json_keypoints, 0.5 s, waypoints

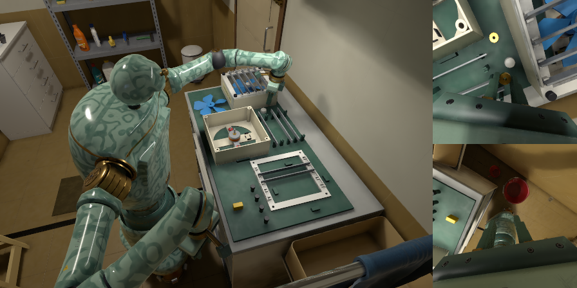R 391 -340 995, 0 0 -100, -41 -91 0, 38. L 580 424 923, -12 4 -99, 24 97 1, 23. Base. Camera 487 -575 1659, -12 67 -73, 99 14 -4
{"right": {"points": [390.1, -339.1, 1115.4, 402.2, -313.1, 995.4, 378.8, -365.9, 995.5]}, "left": {"points": [594.6, 418.5, 1042.0, 585.5, 444.7, 923.3, 575.3, 402.6, 922.7]}, "base": [0.0, 0.0, 0.000]}

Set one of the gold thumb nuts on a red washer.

{"right": {"points": [390.1, -339.0, 1115.5, 402.3, -313.1, 995.4, 378.8, -365.9, 995.5]}, "left": {"points": [487.1, 334.8, 1068.5, 464.8, 347.6, 949.7, 477.7, 311.1, 949.7]}, "base": [-0.1, 0.0, 0.000]}
